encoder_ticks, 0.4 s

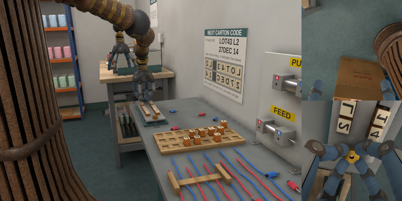R joints -42 71 -99 51 80 -71 -65, 364 470 875, 0 0 -100, -95 32 0, 22, tips 0 -21 178, 21 -1 178, 0 21 178, -21 0 178. L joints 107 120 -142 115 106 -34 143, 211 744 1022, 0 0 -100, 93 -38 0, 195, tips 0 110 179, 110 0 179, 0 -110 179, -110 0 179. Torso joints 475. Base. Camera 413 -862 1271, -1 96 -30, 100 -1 -5
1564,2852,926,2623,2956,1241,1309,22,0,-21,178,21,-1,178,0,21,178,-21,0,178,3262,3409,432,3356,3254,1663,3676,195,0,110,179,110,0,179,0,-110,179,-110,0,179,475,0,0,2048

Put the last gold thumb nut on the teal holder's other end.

1564,2798,1045,2614,2849,1187,1794,7,0,-14,174,9,1,172,0,10,173,-9,-1,173,3262,3408,431,3356,3253,1663,3676,195,0,110,179,110,0,179,0,-110,179,-110,0,179,475,0,0,2048
